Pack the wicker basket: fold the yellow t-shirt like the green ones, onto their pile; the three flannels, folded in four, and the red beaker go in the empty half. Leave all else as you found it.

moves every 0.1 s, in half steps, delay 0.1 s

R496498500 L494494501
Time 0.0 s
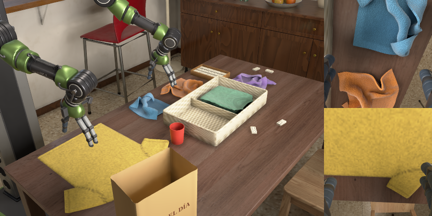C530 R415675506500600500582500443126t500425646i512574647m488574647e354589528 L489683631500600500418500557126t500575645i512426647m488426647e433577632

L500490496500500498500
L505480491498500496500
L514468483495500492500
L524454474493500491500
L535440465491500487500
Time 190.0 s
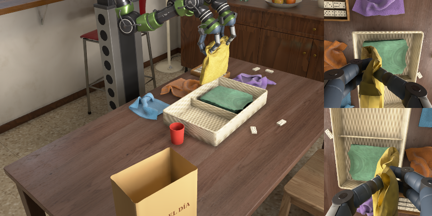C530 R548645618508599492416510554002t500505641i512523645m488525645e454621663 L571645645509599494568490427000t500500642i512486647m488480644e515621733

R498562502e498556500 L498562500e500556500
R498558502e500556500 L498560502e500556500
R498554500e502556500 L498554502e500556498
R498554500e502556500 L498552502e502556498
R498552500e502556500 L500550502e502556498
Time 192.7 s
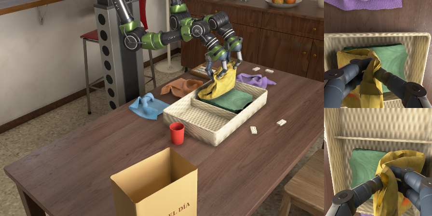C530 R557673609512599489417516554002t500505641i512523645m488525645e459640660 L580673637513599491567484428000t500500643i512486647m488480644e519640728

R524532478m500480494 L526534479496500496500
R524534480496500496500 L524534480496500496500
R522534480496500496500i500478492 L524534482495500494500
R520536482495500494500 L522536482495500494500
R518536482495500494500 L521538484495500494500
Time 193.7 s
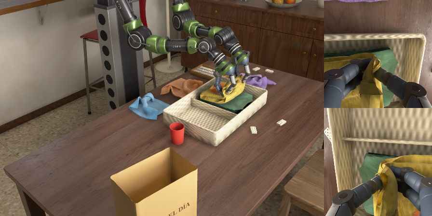C530 R567689600517597484419523553002t500505641i512522645m488525645e465637656 L590688628519597486566477429000t500500643i512486647m488480644e522638723

R507522493 L508524495
R504514496 L506514497498500498500
hold
L500502500
hold
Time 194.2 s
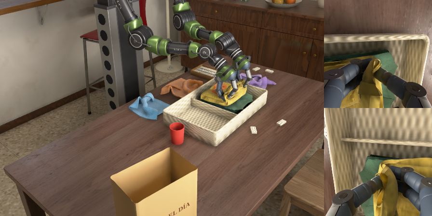C530 R569693599519597482419526553002t500505641i512522645m488525645e466637656 L592693627521597484566474429000t500500643i512486647m488480644e523637722

hold
hold
R498502502498500498500 L500502502500500498500
R500506500498500496500 L500504502498500496500
R500512500495498494500 L502510500495500494500
R502516500495498492500 L502514500493500495500
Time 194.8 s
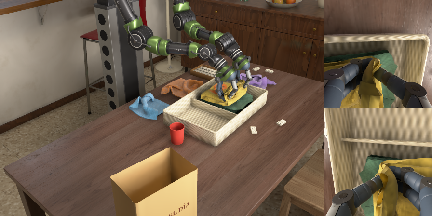C530 R569694599520596482419527553002t500505641i512522645m488525645e466637656 L592694627521596484566474429000t500500643i512486647m488480644e523637722

R502520500493500493500 L504520500493500493500
R504524500493500491500 L504524502493500491500
R504524500491500491500 L504526502493500491500
R502526500493500491500 L502526500493500491500
R502528500493500493500 L504524500495500492500
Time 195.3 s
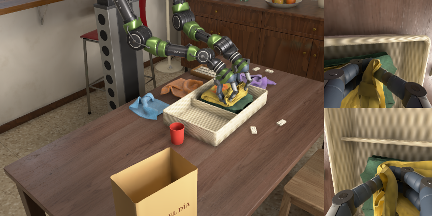C530 R570697598525594478421533551002t500505641i512522645m488525645e464637656 L593697627526594480564467431000t500500643i512486647m488481643e522638723

R502530498 L504526500495500494500
hold
hold
Lm500511498
hold
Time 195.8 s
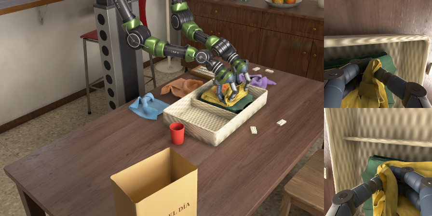C530 R570697599528593475421537549002t500505641i512523645m488524644e464637657 L592698627530592476563462432000t500500643i512486647m488482642e522638724

hold
R506526495t500520486i500479493m500482496 L508520497t500477484i500528487m500510498
R508524495t500506495i500486496m500489499 L510516495t500491493i500516493m500504501
R509522493t500480503i500500499m500500502 L511514493t500516501i500496498m500494503
R509520491t500467504i500509501m500507503 L511512491t500528503i500483499m500487505
R509516491t500468503i500513502m500511503 L511510491t500533503i500479500m500484505
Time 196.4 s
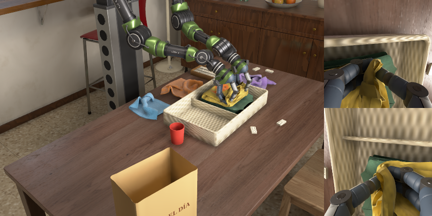C530 R570697598528593476421537550005t500499642i512520645m488522643e465637656 L593698626529593476563463432002t500504642i512487646m488482642e522638723

R507512491t500475501i500514503m500514504 L509508493t500524501i500480500m500482505
R507514493t500489500i500513502m500513504 L508508495t500510500i500485500m500482505
R507514493t500497500i500512502m500513504 L508508495t500501500i500489500m500482505
R505514493i500511502m500512504 L508508495m500482505
R505514493t500501500i500510502 L508508495m500482505
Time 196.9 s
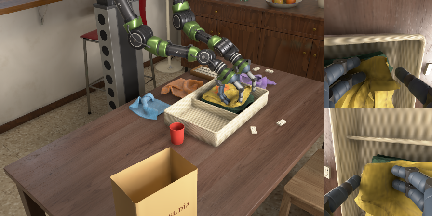C530 R573696597528593475421537550048t500466645i512531646m488531645e467636655 L595697624529593476563463432050t500534645i512462646m488473644e524637722

R505514493t500502500i500501501m500502502 L508510495t500499500i500500501m500482504
R505514493t500505500i500495500m500496501 L508510495i500506501m500483504
Rt500501500i500499500m500499501 Li500507500m500484503
Rt500503500i500498500m500498501 Li500506500
Rt500506499i500496500m500496500
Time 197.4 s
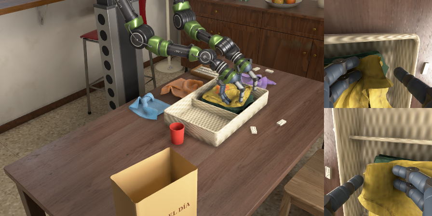C530 R574696596528593476421536550044t500469645i512530646m488531646e468636655 L596695623529593476563463432051t500533645i512464647m488466647e524636720

Rt500505499i500497500m500497500 Li500502500m500488502
Rt500502500m500498501
Ri500499500 Lm500489502
hold
R500508498 Lm500490502
L500514502
R502500498 L502508502m500491502
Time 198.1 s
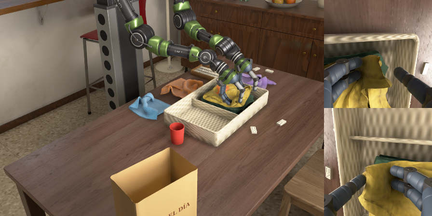C530 R574696596528593475421537550037t500473645i512527646m488527645e468636655 L596695623529593476563463432050t500533645i512468647m488466647e525636720

R504492496t500499500 L502500500
R506478495i500501501m500501501 L504486500
R505464493 L506472499m500493501
R504450496 L504456500m500495501
R502440498 L502442500m500499500
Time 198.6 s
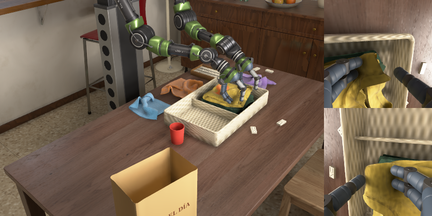C530 R575693595528593475422537550039t500472645i512528647m488528646e468636655 L597693622529593477563463432052t500533645i512468647m488460648e524636720

R498434502502500502500t500495500i500504500m500504500 L498434500502500502500m500504499
R496434504505500506500 L496434502505500506500m500508498
R495436507507500507500 L494436505507500507500
R491440507507500509500 L491440507507500509500m500505499
R485442511507500509500 L485440511509500509500
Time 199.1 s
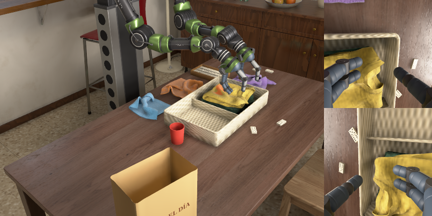C530 R574680595526594477421534551047t500467645i512532647m488532646e468636655 L597680623527594479564466431049t500533645i512468647m488466647e525636720

R481442516507500509500 L481440516509500509500
R476442520507500509500 L476440520509500509500
R472442525507500509500 L472442523507500509500
R470448525507500509500 L470446523507500509500
R472454523507500507500 L472454521507500507500
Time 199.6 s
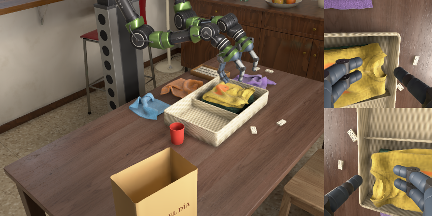C530 R570669599519596482419526552048t500467645i512532647m488532646e468635655 L593669626521597484566474429049t500533645i512468647m488468647e525636720

R478464518507500505500 L476464518505500506500
R481474514505500506500 L481474516504500504500
R489484509
hold
hold
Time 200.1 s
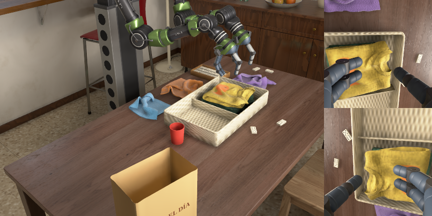C530 R566663602516598485418521553048t500467645i512532647m488532646e468636655 L589663629518598487567479429049t500533645i512468647m488468647e524636720

R498498502
hold
hold
B496497502
B487491506
B475481513
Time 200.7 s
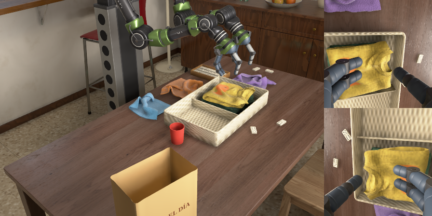C530 R566663603515598485418521553048t500467645i512532647m488532646e467636655 L589663630517598488567479429049t500533645i512468647m488468647e524636720

B463473518
B455466522
B452464524
B454465524
B459469521
